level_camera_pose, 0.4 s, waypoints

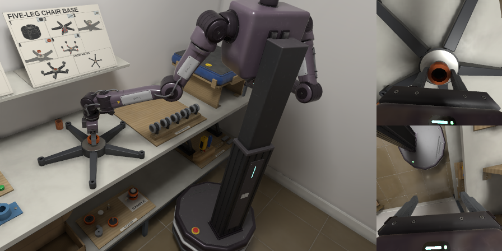R 483 786 1435, 0 100 0, -66 0 75, 110. L -342 883 1045, 0 100 0, 27 0 -96, 54. Base. Camera 961, 8 58 81, 99 -13 0
R621696609500600500434500575110 L415721511500600500527500404054 B500500500

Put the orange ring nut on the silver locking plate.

L415721511500600500442500419044
